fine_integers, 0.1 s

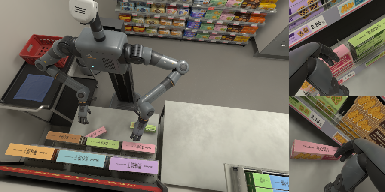R 395 -144 136, 13 1 -99, 99 6 13, 70, tips 16 3 123, 27 90 125, 6 90 125, -16 90 121. L 467 270 288, 0 -24 -97, -100 5 -1, 66, tips 17 -5 124, 27 -88 125, 6 -88 125, -16 -88 121. Base. Camera 662 366 1254, -44 -7 -89, -18 98 1
39514,-14423,13605,20896,22188,1541,6995,1649,338,12346,2748,8965,12456,560,9001,12465,-1647,9018,12073,46701,26966,28789,20360,-21461,2637,6577,1673,-539,12385,2727,-8751,12488,560,-8781,12452,-1625,-8774,12080,0,0,0

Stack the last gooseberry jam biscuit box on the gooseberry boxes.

39533,-14444,13581,20895,22183,1537,7007,1656,348,12349,2758,8959,12454,560,9020,12467,-1663,9080,12064,43719,28864,23652,20830,-21545,1966,6575,1690,-567,12388,2753,-8767,12488,560,-8799,12454,-1625,-8765,12071,-1,0,-1
